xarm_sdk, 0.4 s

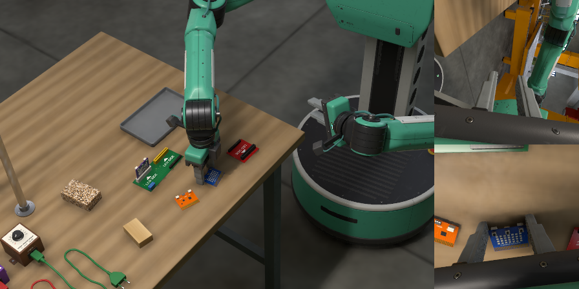R 784 -198 13, 0 0 -100, -99 -10 0, 51. L 625 33 208, -47 -82 -34, -16 -30 94, 26. Camera 1812 534 1427, -58 -39 -72, -50 86 -6
right.set_servo_cartesian([783.6, -198.5, 12.8, 180.0, -0.2, -84.2])
right.set_gripper_position(393)
left.set_servo_cartesian([624.5, 33.3, 207.6, 109.9, 0.4, -29.6])
left.set_gripper_position(198)

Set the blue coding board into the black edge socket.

right.set_servo_cartesian([783.6, -198.3, 40.6, 180.1, 0.4, -82.9])
right.set_gripper_position(258)
left.set_servo_cartesian([624.5, 33.2, 207.6, 109.9, 0.4, -29.6])
